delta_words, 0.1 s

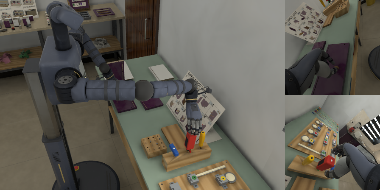R 276 976 944, -5 99 -12, 19 -11 -98, 68, tips 15 6 124, 21 88 125, 4 89 125, -13 89 122, -27 91 109. L -174 1172 1447, 0 100 0, -87 0 50, 4, tips 15 -33 125, 16 -60 125, 6 -44 74, -10 -41 66, -21 -39 59. Base. Camera 2086, 0 63 78, 100 -1 0

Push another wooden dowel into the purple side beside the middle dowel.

R right 0 close 1t499500500i500500500m500500500r500500500l500501500 L right 0 open 4t500502500i500497500m500500501r500500500l501500500 B500500500
